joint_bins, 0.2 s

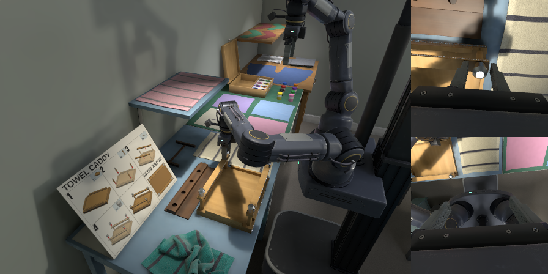R joints -38 20 24 65 -19 114 57, 309 -6 517, 0 0 -100, 0 -100 0, 110. L joints 37 66 71 98 -79 86 55, 486 166 110, 0 0 -100, 0 -100 0, 39. Torso joints 503. Base. Camera 188 1044 794, 35 -76 -54, -91 -42 0

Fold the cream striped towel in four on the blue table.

128 128 128 128 128 128 128 255 129 130 130 128 127 130 128 103 128 128 128 128
